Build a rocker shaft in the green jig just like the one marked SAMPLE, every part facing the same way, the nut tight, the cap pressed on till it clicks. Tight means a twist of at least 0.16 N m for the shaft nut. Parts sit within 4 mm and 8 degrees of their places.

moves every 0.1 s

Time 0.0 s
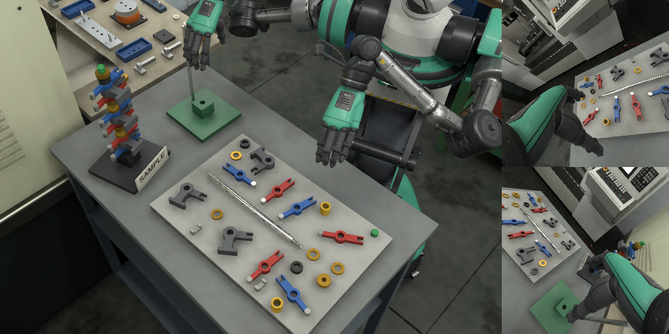C551 R471702510501600501456501410096t515488623i521606624m504606625r487607622l472604602e491721578 L541708439500600500545500589096t515512623i521394624m504394625r487393622l472396602e622706440

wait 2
Li501500500r500511501l500502501
Li502500500m501500500r500542494l502524507
Li502500500m502500500r502563467l506554496
Lr503550448l507561468
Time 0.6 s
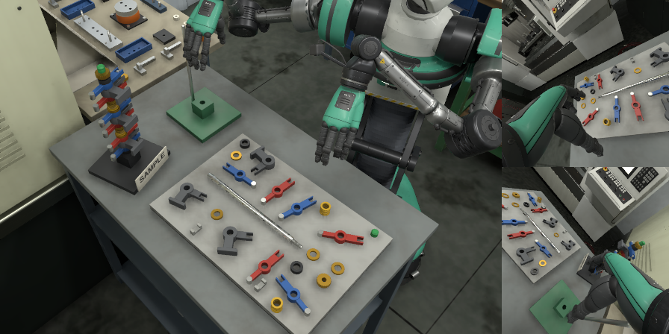C551 R471702510501600501456501410096t515488623i521606624m504606625r487607622l472604602e491721578 L541708439500600500545500589096t515512623i522395624m505394625r487423620l473411608e622706440

Lr502523457l505538455
Ll501511465
Ll500500486
Lr500500498l501500497
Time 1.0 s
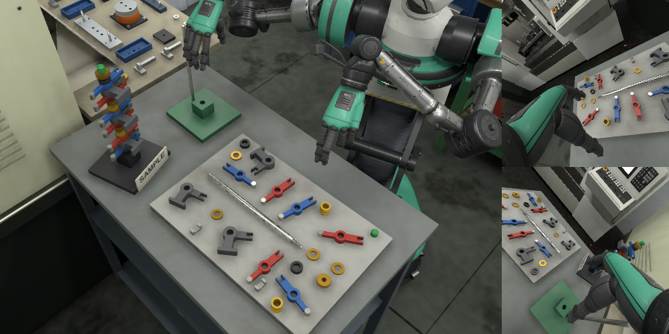C551 R471702510501600500456501410096t515488623i521606624m504606625r487607622l472604602e491721578 L541708439500600500545500589096t515512623i523394624m506394625r490461570l478462563e622706440

L501500498r500500498l501500498
L505503492501499501500r500500498
L512507480503498501500r500500498l500500498
R501499500 L521512467504497502500
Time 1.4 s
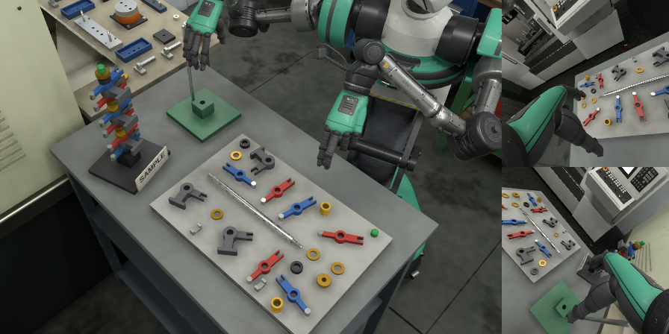C551 R471702510501600500456501410096t515488623i521606624m504606625r487607622l472604602e491721578 L543709435499600502544499590096t515512623i523394624m506394625r490461568l479462561e625707439

L531517455505495503500r500500499l500499499
L541522447505494503500r500499499
L551526443504493503500l500499499e551527493
L561528442502492502500r500499499e556527498
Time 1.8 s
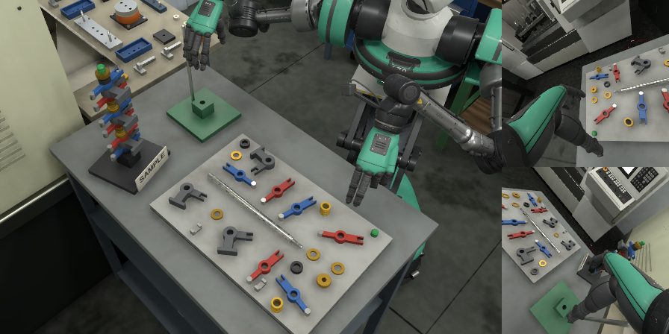C551 R471702510501600500456501410096t515488623i521606624m504606625r487607622l472604602e491721578 L559718415494600508537494593096t515512623i523394624m506394625r490460567l479461560e642716435

L568529444500492500500
L573527449499492499500
L573524456498492498500
L570519464496493497500
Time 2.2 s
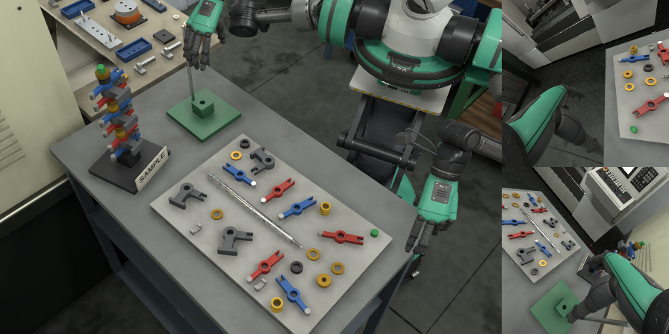C551 R472702510501600500456501410096t515488623i521606624m504606625r487607622l472604602e491721578 L588730393494600507526495597096t515512623i523394624m506394625r490460566l479461560e667724438

L562513472495494496500
L551509481496495495500
L537505487497497496500
L521503493498498497500
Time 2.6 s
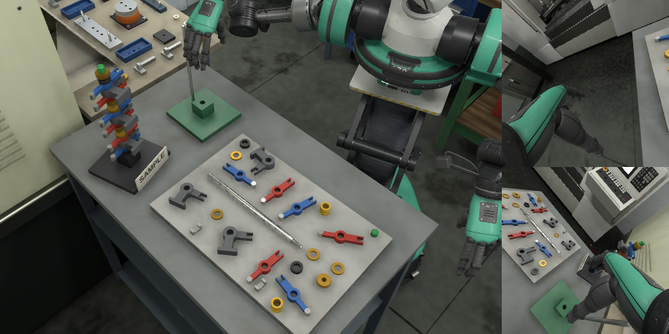C551 R472702510501600500456501410096t515488623i521606624m504606625r487607622l472604602e491721578 L610734384499600501519499598096t515512623i523394624m506394625r490460566l479461560e684724443

L509501497
hold
hold
hold
hold
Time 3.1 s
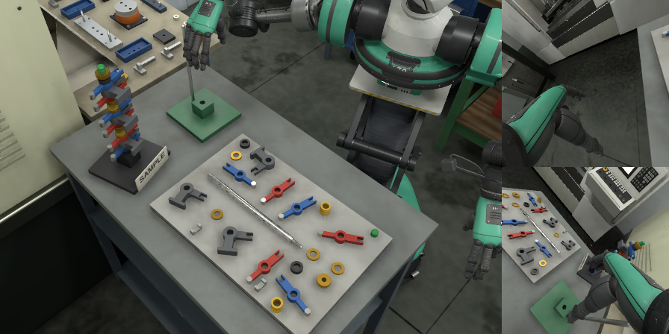C551 R471702510501600501456501410096t515488623i521606624m504606625r487607622l472604602e491721578 L613734383500600500518500598096t515512623i523394624m506394625r490460566l479461560e685724443

R502501497499501498500
R507502492498503494500
R512504487497504489500e500497503
R518506482496506485500e500495505
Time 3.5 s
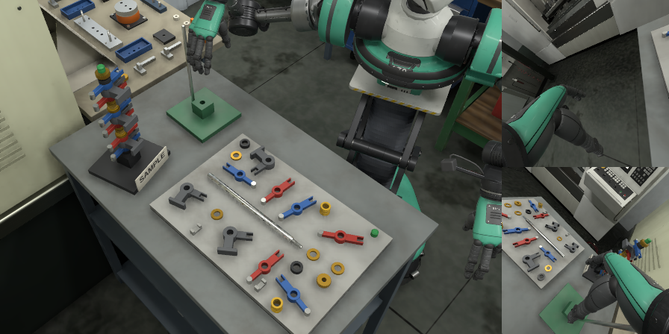C551 R475703506512599497452503412096t515488623i521606624m504606625r487607622l472604602e491721578 L613734383500600500518500598096t515512623i523394624m506394625r490460566l479461560e685724443

R523508477495509480500e500496505
R528509475495511475500e500496504
R531509473497514470500e500494504 L500499500
R534509473499516466500e500493504
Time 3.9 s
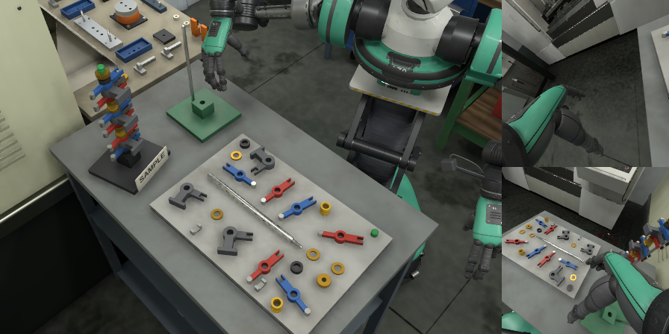C551 R489706495546588488441520422096t515488623i521606624m504606625r487607622l472604602e491718580 L613734383500600500518500598096t515512623i523394624m506394625r490460566l479461560e685724443

R536508475501518464500e500494504
R535508477504519462500e500495504
R533506478507520461500e499494503
R529505480509520462500e500495504
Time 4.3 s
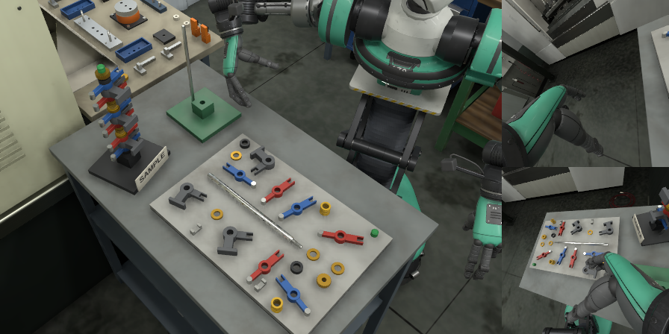C551 R505708485580555476443558442096t515488623i521606624m504606625r487607622l472604602e490715582 L613734383500600500518500598096t515512623i523394624m506394625r490460566l479461560e685724443

R525505483510519465500e500495503
R521503486511517469500
R516504489511514473500
R512502492509511479500
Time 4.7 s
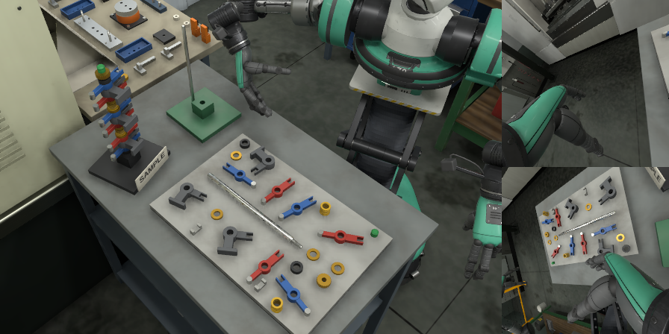C551 R513709479590523462463586465096t515488623i521606624m504606625r487607622l472604602e490713583 L613734383500600500518500598096t515512623i523394624m506394625r490460566l479461560e685724443

R507502495507508486500
R504501497504504492500
hold
hold
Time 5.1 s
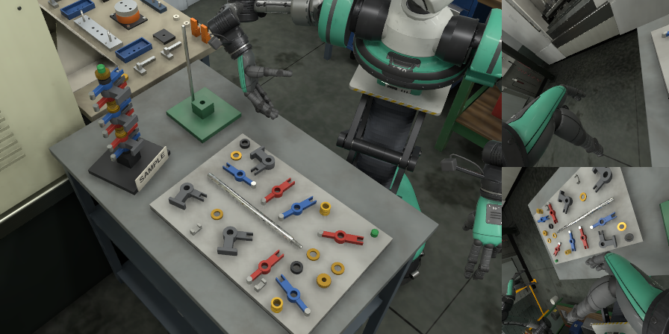C551 R515709477589516458470591471096t515488623i521606624m504606625r487607622l472604602e490713583 L613734383500600500518500598096t515512623i523394624m506394625r490460566l479461560e685724443

hold
B500498495
B501493485
B501486471
B502479458
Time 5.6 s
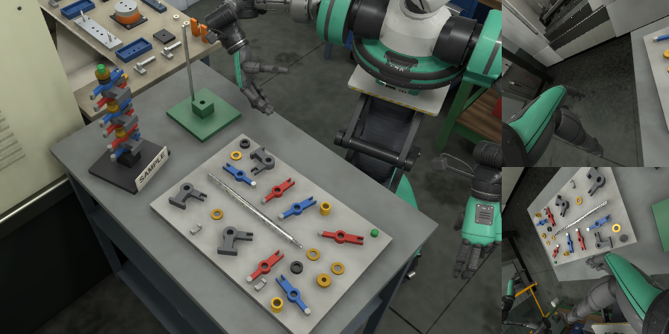C551 R512708481588517456469591472096t515488623i521606624m504606625r487607622l472604602e489713589 L607734383500600500521500598096t515512623i523394624m506394625r490460566l479461560e678724441

B502474446
B502470436
B501466428
B502464424
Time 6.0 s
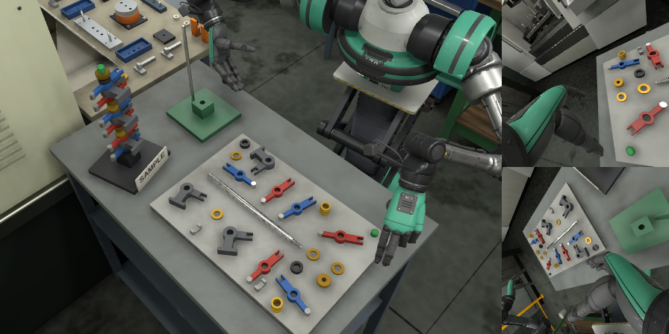C551 R489709507578516440464591478096t515488623i521606624m504606625r487607622l472604602e489713615 L564734393500600500539500592096t515512623i523394624m506394625r490460566l479461560e648724436

B502463423
B502464424
B501466428
B501469435
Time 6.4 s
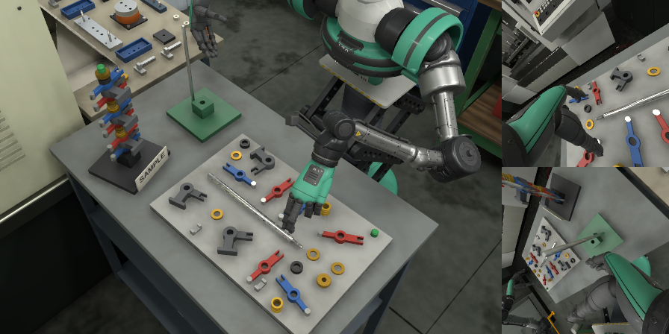C551 R471709541563516424461591486096t515488623i521606624m504606625r487607622l472604602e494713646 L519734413501600500558500581096t515512623i523394624m506394625r490460566l479461560e611724437

B502473444
B502479456
B501486469
B501492484
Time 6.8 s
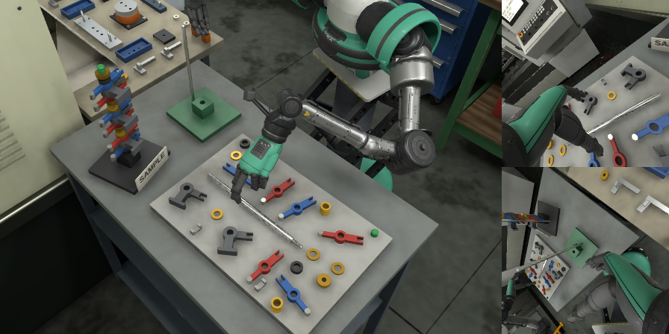C551 R464709564552516416459591492096t515488623i521606624m504606625r487607622l472604602e501713665 L495734431501600500568500573096t515512623i523394624m506394625r490460566l479461560e589724442

hold
hold
hold
hold
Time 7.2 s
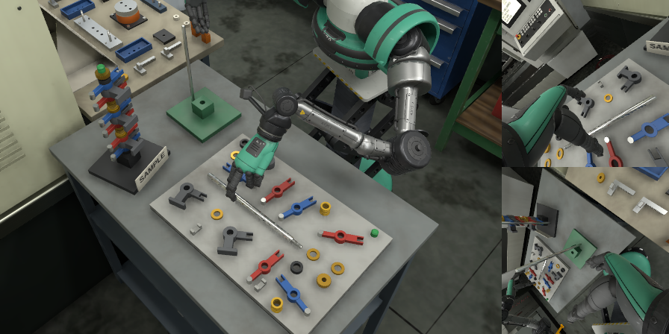C551 R464709564552516416459591492096t515488623i521606624m504606625r487607622l472604602e501713666 L494734431500600500569500572096t515512623i523394624m506394625r490460566l479461560e587724442

hold
Lt500497501i500506501m500503500
Lt500491501i500512501m500509500
Lt500488501i501514501m500512500
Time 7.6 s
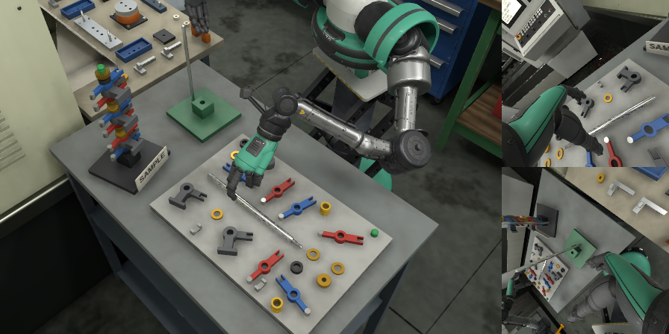C551 R464709565552516416459591492096t515488623i521606624m504606625r487607622l472604602e501713666 L494734432500600500569500572094t515509624i523401625m506398625r490460566l479461560e587724442

Lt500489500i501512500m500512500
Lt500489500i500511500m500512500
Lt500487500i500511500m500512500
Lt500486500i500511500m500512500
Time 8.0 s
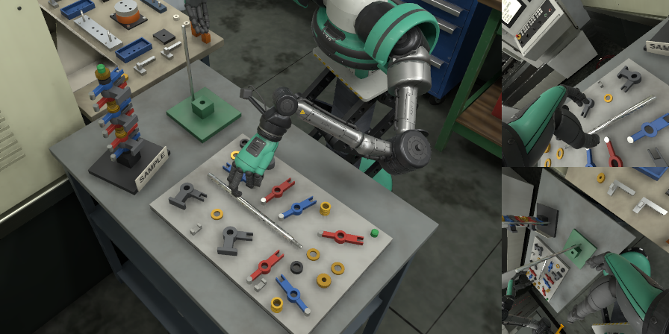C551 R464709565552516416459591492096t515488623i521606624m504606625r487607622l472604602e501713666 L494734432500600500569500572063t515493624i524417626m506414625r490460566l479461560e587724442

Lt500488500i500512500m500512500
Lt500490500i500511500m500512500
Lt500491500i500506500m500511500
Lt500496500i500504500m500505500
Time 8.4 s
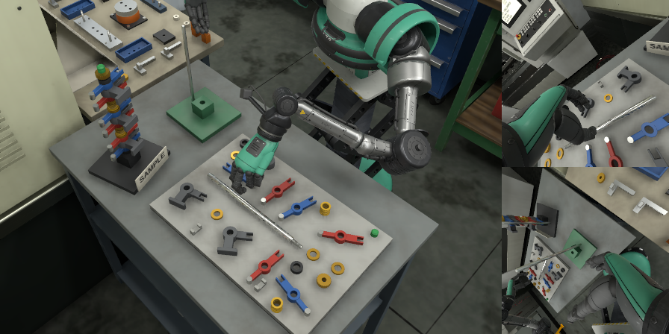C551 R464709565552516416459591492096t515488623i521606624m504606625r487607622l472604602e501713666 L494734431500600500569500572035t515479624i524430626m506429625r490460566l479461560e587724442

Lt500497500m500503500
Lt500501500
Lt500494499i500503499m500504499r500500499l500500499
Lt500498500i500500499m501500500r500500499l501500500
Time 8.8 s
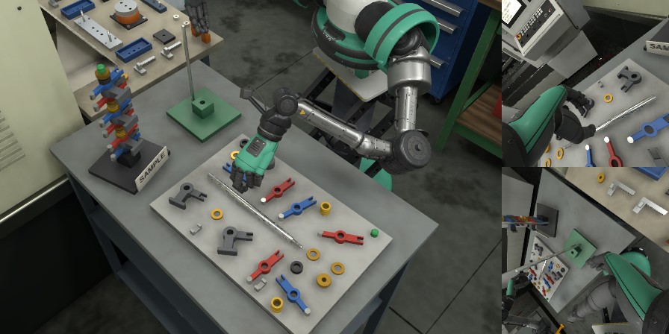C551 R464709565552516416459591492096t515488623i521606624m504606625r487607622l472604602e501713666 L494734431500600500569500572027t515475624i524433625m506433625r490460566l478461559e587724442

Lt500496499i500502499m500502499
Lt500500501i500498500m500499500r500500501l500500501
hold
L500502500
L501512500
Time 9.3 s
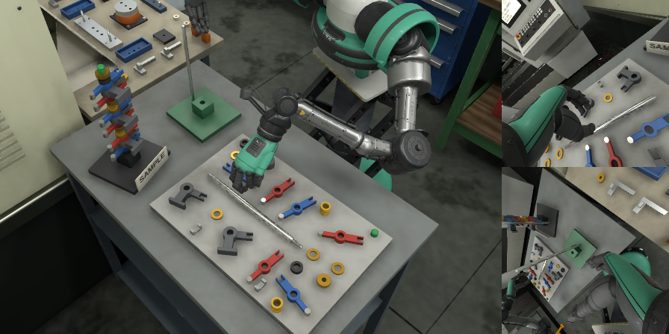C551 R464709565552516416459591492096t515488623i521606624m504606625r487607622l472604602e501713666 L494735431500600500569500572027t515474625i524432625m506432625r490460567l478461560e587724442

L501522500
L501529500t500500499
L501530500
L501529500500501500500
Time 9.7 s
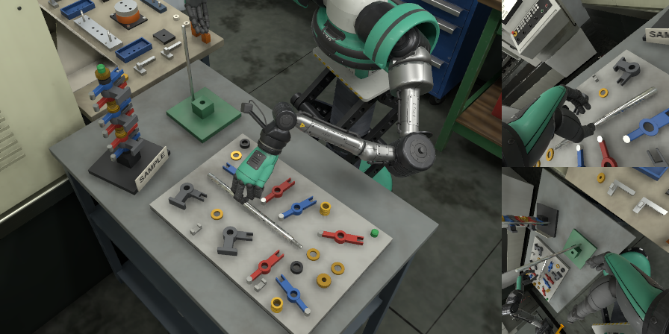C551 R464709565552516416459591492096t515488623i521606624m504606625r487607622l472604602e501713666 L494747431500600500569500572027t515474624i524432625m506432625r490460567l478461560e591727443

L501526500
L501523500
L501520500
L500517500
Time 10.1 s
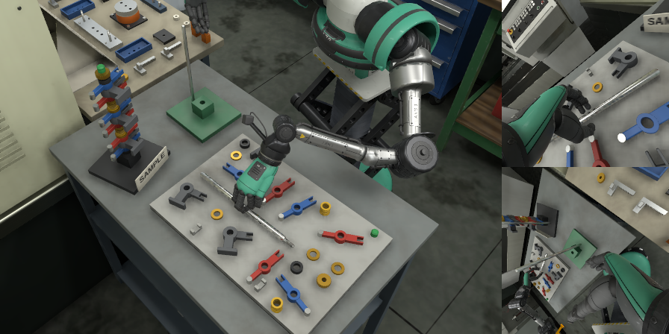C551 R464709565552516416459591492096t515488623i521606624m504606625r487607622l472604602e501713666 L494756431500600500570500572028t515474624i524432625m506432625r490460567l478461560e594730445

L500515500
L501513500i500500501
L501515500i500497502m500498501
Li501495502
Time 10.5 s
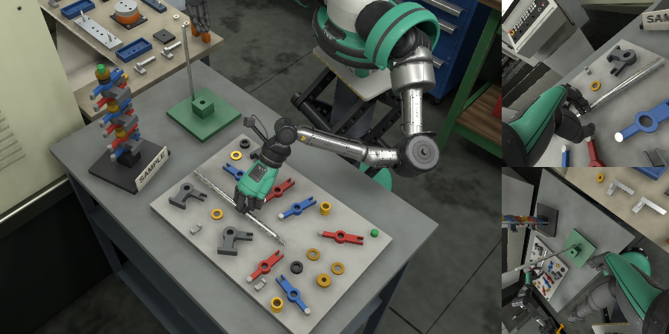C551 R464708565552516416459591492096t515488623i521606624m504606625r487607622l472604602e501713666 L494758432499600499570502572022t515474624i523438624m506436623r490460567l478461560e595731445

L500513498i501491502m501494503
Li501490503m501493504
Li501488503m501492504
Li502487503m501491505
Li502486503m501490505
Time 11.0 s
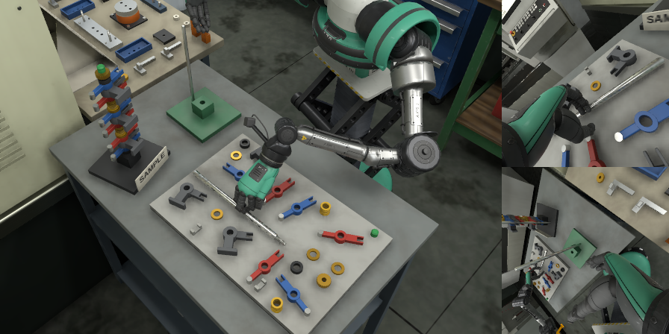C551 R464709565552516416459591492096t515488623i521606624m504606625r487607622l472604602e501713666 L494758432498600498570503572022t515474624i523438624m506436623r490460567l478461560e595731445

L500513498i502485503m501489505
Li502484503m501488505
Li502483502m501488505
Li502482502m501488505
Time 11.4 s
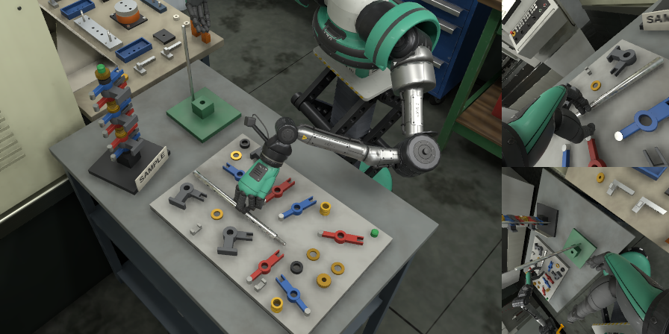C551 R465708565552516416459591492096t515488623i521606624m504606625r487607622l472604602e501713666 L495758432498600498570503572024t515474624i523436625m506434624r490460567l478461560e596731445

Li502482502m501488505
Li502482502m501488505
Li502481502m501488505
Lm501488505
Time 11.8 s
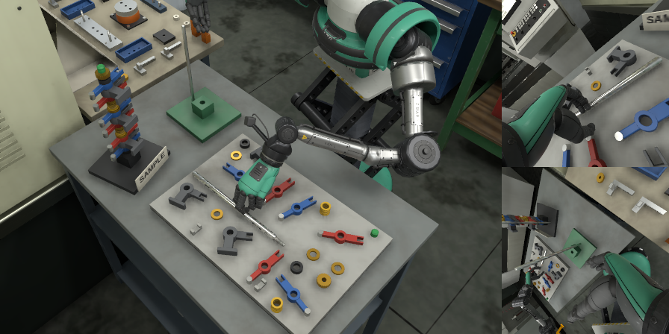C551 R465708565552516416459591492096t515488623i521606624m504606625r487607622l472604602e501713666 L495758432498600498570503572028t515474624i523432625m507431625r490460567l478461560e596731445

hold
hold
L498508497i502484502
L498499497
L495491497
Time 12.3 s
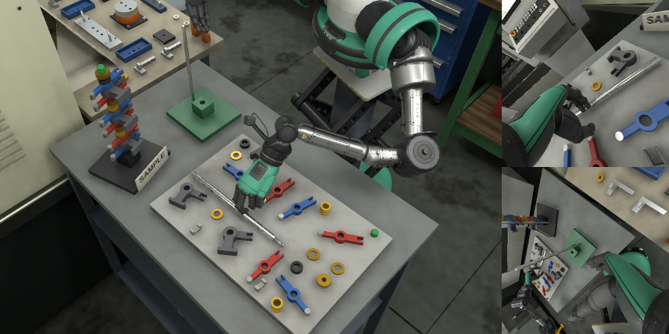C551 R464709565552516416459591492096t515488623i521606624m504606625r487607622l472604602e501713666 L495756432499600498570502572035t515474624i524424626m507425628r490460567l478461560e595731445

L493486499m500496502
L487485502i499509499m499501500
L480492504i499514499m499508497
L480503504i499513499m499509496
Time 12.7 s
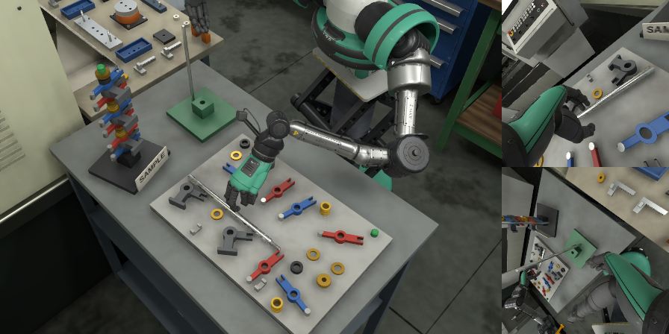C551 R464709565552516416459591492096t515488623i521606624m504606625r487607622l472604602e501713666 L490752432500600500570500572037t515475624i525422627m507423629r490460567l478461560e588731445

L486511502m500507497
L493516500
L498516500
L501514500e505502500
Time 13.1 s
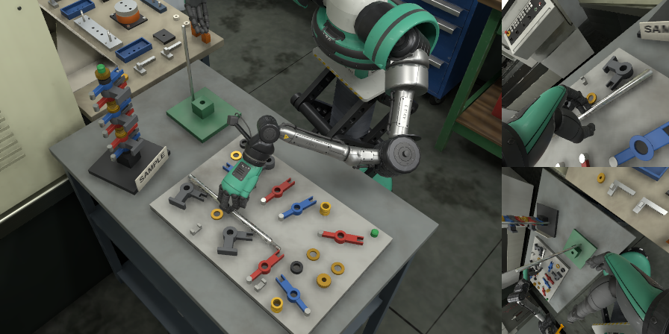C551 R464709565552516416459591492096t515488623i521606624m504606625r487607622l472604602e501713666 L485757432500600500570500572027t515474624i524431626m506433624r490460567l478461560e585733447

L502515501e505501500
L501515501
Lm500496503
L501513500i499501499m500492505
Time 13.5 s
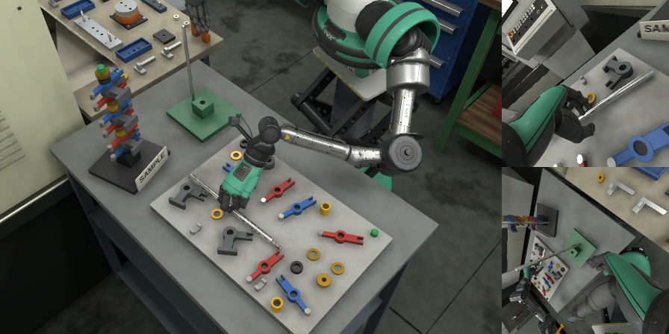C551 R464709565552516416459591492096t515488623i521606624m504606625r487607622l472604602e501713666 L485758432499600498569502572025t515474624i524432626m506438621r490460567l478461560e586732447

Lm501490506
Lm501489506
Lm501487507
Lm501486507
Li500501501m501484508
Lm501483508
Lm501482508
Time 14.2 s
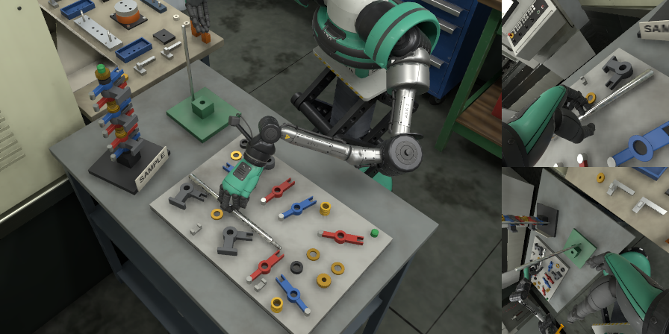C551 R464709565552516416459591492096t515488623i521606624m504606625r487607622l472604602e501713666 L485758433499600498569502572025t515474624i523431626m506437623r490460567l478461560e586732447

Lm501481508
L501511499i500501500m501480508
L501507499m502479508
L500504499i500502499m502478507
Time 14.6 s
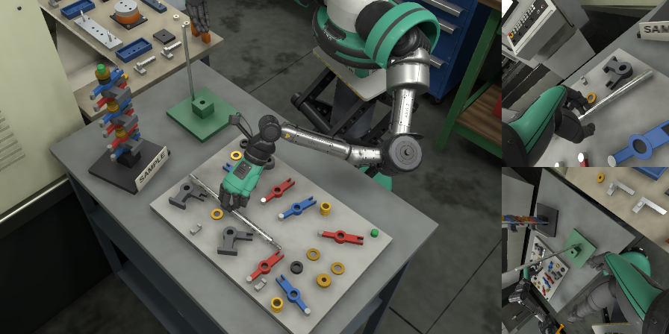C551 R464709565552516416459591492096t515488623i521606624m504606625r487607622l472604602e501713666 L485757433499600498569502572027t515474624i523432626m506433626r490460567l478461560e586732447

L500502498502500499500m502479506
L499503496i500500499m501485503
L498499492i501498501m500502499
L499502492500501500500i501496501m499514496
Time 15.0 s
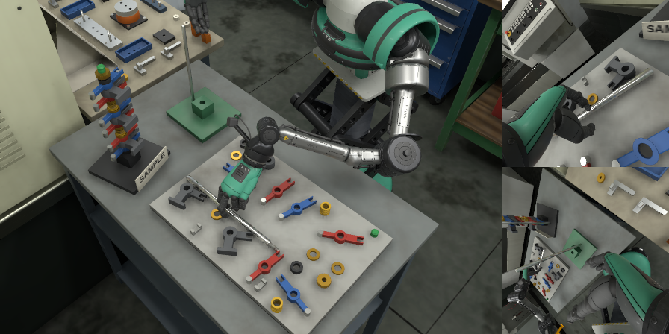C551 R464709565552516416459591492096t515488623i521606624m504606625r487607622l472604602e501713666 L485757431500600500570500572034t515474624i523436624m508415630r490460567l478461560e585732446

L500506494i501495502m499515496
L500510498i500496501m499511497
L500511500m499505498
L501510501
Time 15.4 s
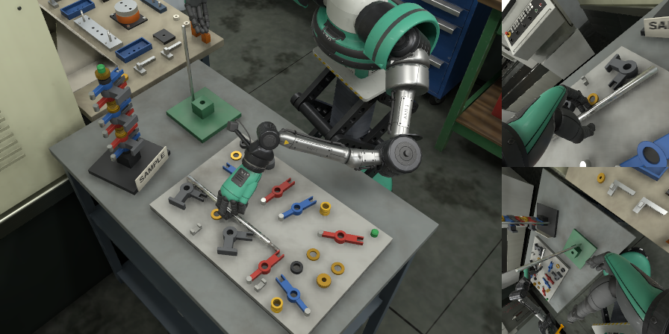C551 R464709565552516416459591492096t515488623i521606624m504606625r487607622l472604602e501713666 L484760429499600499570501571031t515475624i524429626m506429626r490460567l478461560e585732447

L501507501501500499500i500502500m500503499
Lm500504499
Li500503500m500501500
Li500503499
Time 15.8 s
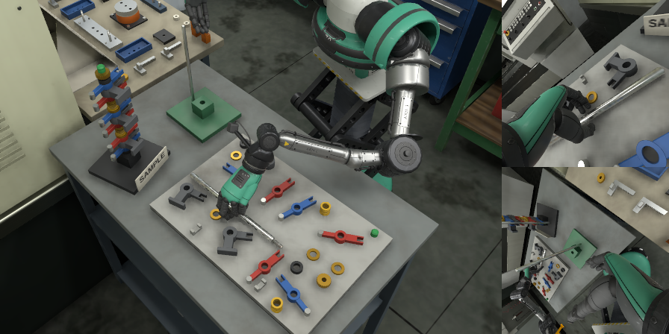C551 R464709565552516416459591492096t515488623i521606624m504606625r487607622l472604602e501713666 L484760429500600500570500571029t515474624i524429626m506433625r490460567l478461560e586733447

Li499504499m500499500
hold
hold
Li500504499
hold
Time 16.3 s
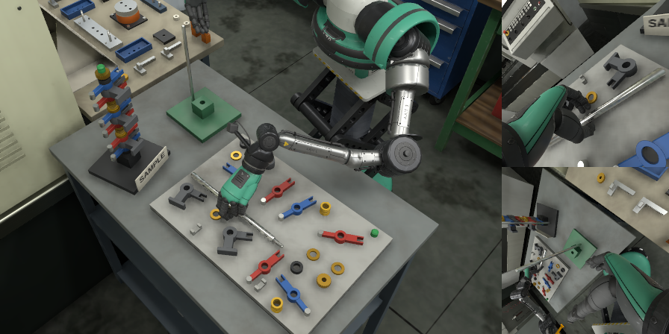C551 R464709565552516416459591492096t515488623i521606624m504606625r487607622l472604602e501713666 L484760430500600500570500571028t515474624i524432625m506432625r490460567l478461560e585733447

hold
Lt500497500i500504500m500504500
hold
Li500503500m500504500
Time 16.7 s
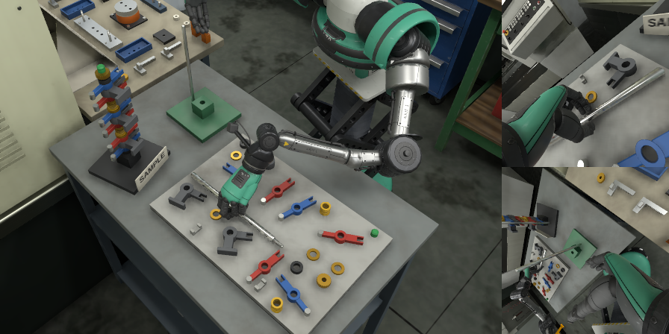C551 R464709565552516416459591492096t515488623i521606624m504606625r487607622l472604602e501713666 L485760430500600500570500571023t515473624i524436625m506435625r490460567l478461560e585733447

Lt500496500i500504500m500504500
Lm500504500
Lt500496500i500504500m500504500
Lt500495500i500504500m500505500
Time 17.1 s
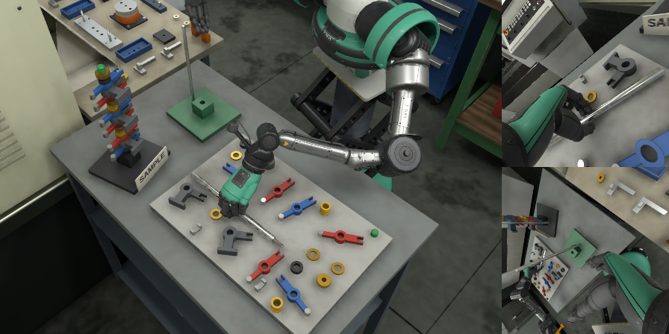C551 R464709565552516416459591492096t515488623i521606624m504606625r487607622l472604602e501713666 L485760430500600500570500571018t515472625i524440625m506440625r490460567l478461560e585733447

Lt500494500i500499500m500505500
Lt500493500m500499500
Lt500492499i500498500m500499500
Lt500491499
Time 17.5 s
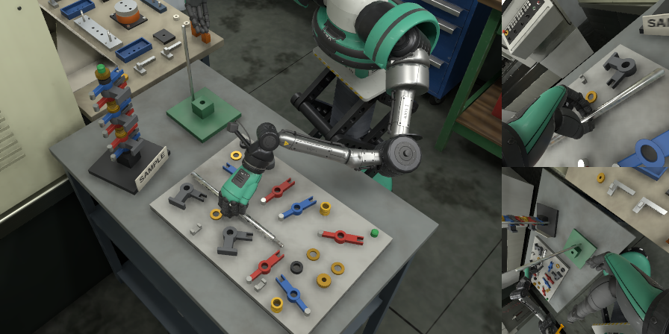C551 R464709565552516416459591492096t515488623i521606624m504606625r487607622l472604602e501713666 L485760430500600500570500571015t515469625i524439625m506440626r490460567l478461560e585733447

Lt500491499
L500501499t500495499i500501500m500502499
Lt501485495i499506498m500507497r500500498l501500498
L500497499t502475490i498511496m499512494r500500497
L500490499t503469487i498513495m499515493r500500497l501500497
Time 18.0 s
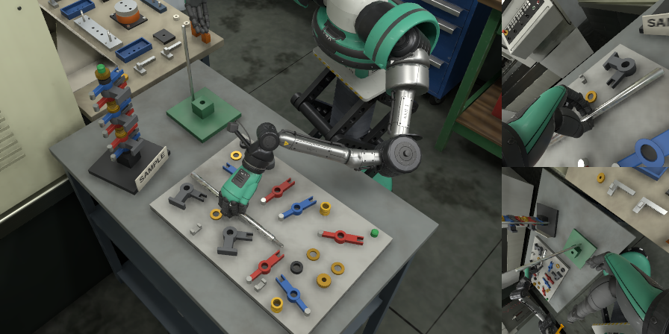C551 R464709565552516416459591492096t515488623i521606624m504606625r487607622l472604602e501713666 L485760430500600500570499571011t515466625i524440625m507440625r490460565l479461558e585733447

L500480499t503471487r500500497
L500472500r500500497l501500498
L500468501r500500497l500500498
L500468501m499516492r500500497l500500498
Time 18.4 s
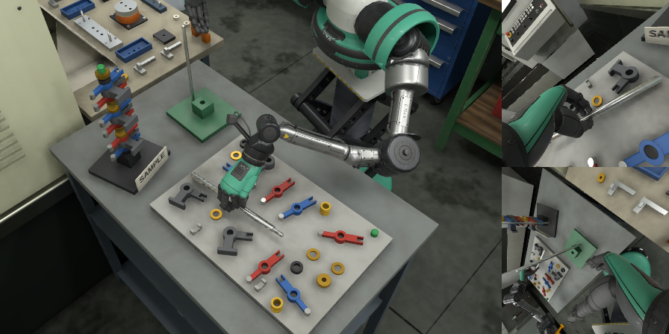C551 R464709564552516416459591492096t515488623i521606624m504606625r487607622l472604602e501713666 L485753430500600500570500571010t515465624i524440625m507440626r490460562l479460556e583730446

L500477500
L500489500t503473488m498516492r500499497l500499498
hold
hold
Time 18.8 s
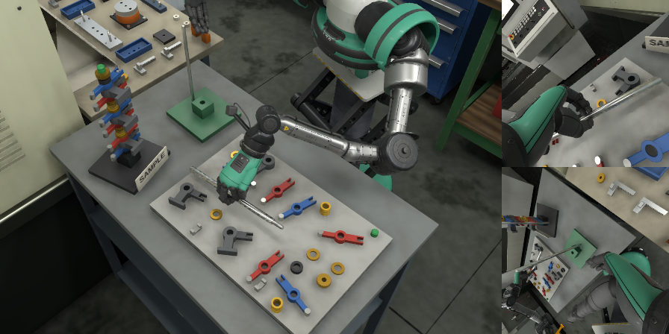C551 R464709564552516416459591492096t515488623i521606624m504606625r487607622l472604602e501713666 L485746429500600500570500571009t516465624i524440625m507440626r490459558l478460553e582728445

Lr500499498l500499498
hold
hold
Lr499499499
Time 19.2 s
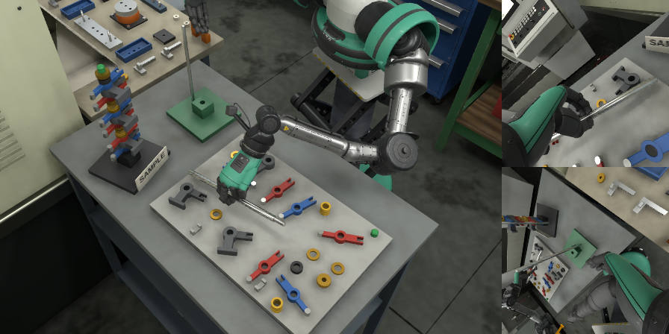C551 R464709565552516416459591492096t515488623i521606624m504606625r487607622l472604602e501713666 L485746430500600500570500571009t516465624i524440625m506440626r490459557l478459551e582728445

hold
L500498501
hold
L500497501
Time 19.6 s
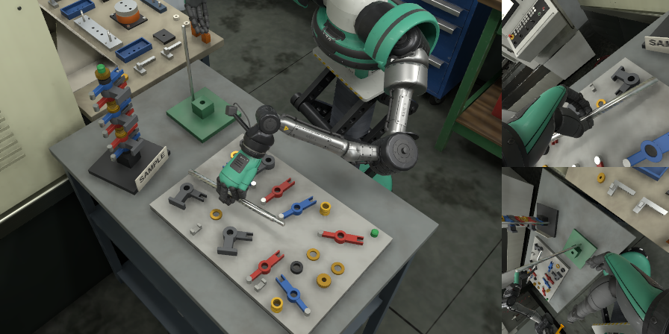C551 R464709565552516416459591492096t515488623i521606624m504606625r487607622l472604602e501713666 L484746430500600500570500571009t516465624i524440625m506440626r490458556l478458551e582728445

hold
hold
L501485502
L500471504499502500500
